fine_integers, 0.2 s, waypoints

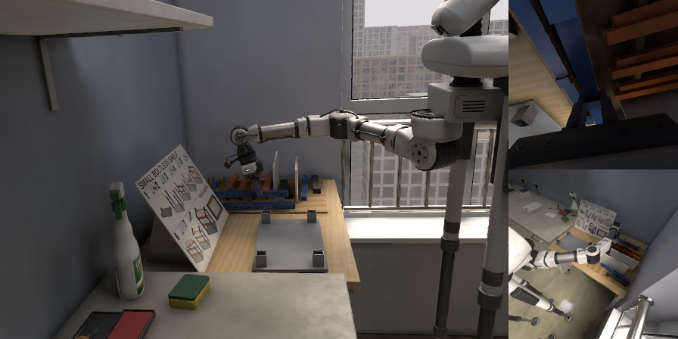R 765 -263 57, -28 1 -96, -2 -100 0, 22. Base. Camera 599 1184 579, 12 -95 -28, -99 -11 -5
76475,-26349,5747,-31043,360,4397,2180,0,0,0

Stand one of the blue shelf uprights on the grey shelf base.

76475,-26349,6947,-31045,363,4402,1073,-4,-2,0
